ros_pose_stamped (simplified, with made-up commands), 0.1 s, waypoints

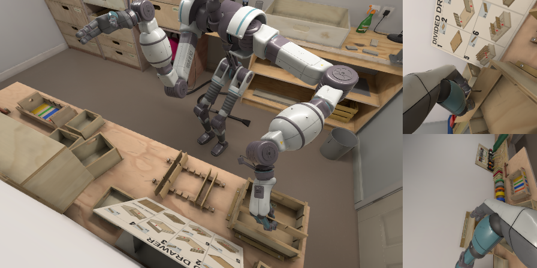R 731 -37 538, 72 69 8, 67 -67 -32, 119, tips 21 -14 152, 30 130 154, 6 130 155. L 654 802 133, -17 59 -79, -95 -31 -2, 1, tips 21 -47 153, 30 -68 154, 6 -68 154. Base. Camera 982 756 849, -46 -44 -77, -71 70 3
right_pose: {position: {x: 0.7312, y: -0.0369, z: 0.5383}, orientation: {x: -0.663, y: -0.149, z: -0.628, w: 0.379}}
right_gripper: {position: 0.1190}
right_thumb: {thumb_x: 0.0213, thumb_y: -0.0136, thumb_z: 0.1519}
right_index: {index_x: 0.0299, index_y: 0.1296, index_z: 0.1536}
right_middle: {middle_x: 0.0058, middle_y: 0.1303, middle_z: 0.1545}
left_pose: {position: {x: 0.6539, y: 0.8019, z: 0.1327}, orientation: {x: -0.767, y: 0.555, z: 0.255, w: 0.197}}
left_gripper: {position: 0.0005}
left_thumb: {thumb_x: 0.0210, thumb_y: -0.0468, thumb_z: 0.1526}
left_index: {index_x: 0.0302, index_y: -0.0676, index_z: 0.1541}
left_middle: {middle_x: 0.0057, middle_y: -0.0679, middle_z: 0.1543}
base: {forward: 0.0000, left: 0.0000, turn_left: 0.000}

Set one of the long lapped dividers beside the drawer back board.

right_pose: {position: {x: 0.7314, y: -0.0370, z: 0.5381}, orientation: {x: -0.663, y: -0.146, z: -0.628, w: 0.379}}
right_thumb: {thumb_x: 0.0213, thumb_y: -0.0135, thumb_z: 0.1519}
left_pose: {position: {x: 0.6532, y: 0.8026, z: 0.1264}, orientation: {x: -0.770, y: 0.557, z: 0.248, w: 0.189}}
left_gripper: {position: 0.0004}
left_thumb: {thumb_x: 0.0233, thumb_y: -0.0628, thumb_z: 0.1470}
left_index: {index_x: 0.0292, index_y: -0.0580, index_z: 0.1503}
left_middle: {middle_x: 0.0062, middle_y: -0.0625, middle_z: 0.1519}
base: {forward: -0.0001, left: 0.0003, turn_left: 0.000}
